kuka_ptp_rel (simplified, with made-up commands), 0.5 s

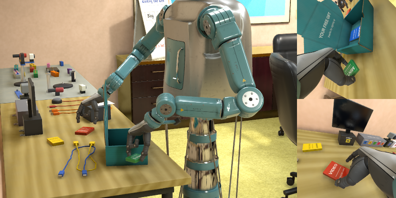R joints 17 59 -55 104 0 -45 115, 439 -320 830, 25 34 -91, 81 -58 0, 46, tips 16 5 125, 15 88 126, 6 44 73. L joints -10 31 -7 116 40 -56 -46, 371 254 845, 24 17 -96, -56 83 0, 27, tips 15 -17 124, 15 -73 126, 6 -45 65. Torso joints 397. Base. Camera 802 1771 1416, -30 -93 -23, -95 31 -2

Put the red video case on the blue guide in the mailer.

R: PTP_REL {A1 0.29, A2 -6.13, A3 -0.41, A4 -7.76, A5 -2.91, A6 3.03, A7 -0.91}
R: GRIP(40.6)
R: SET_thumb({thumb_x 0.0, thumb_y 2.9, thumb_z 0.1})
R: SET_index({index_x 0.0, index_y -4.5, index_z 0.1})
R: SET_middle({middle_x -0.2, middle_y 0.0, middle_z 0.9})
L: GRIP(11.1)
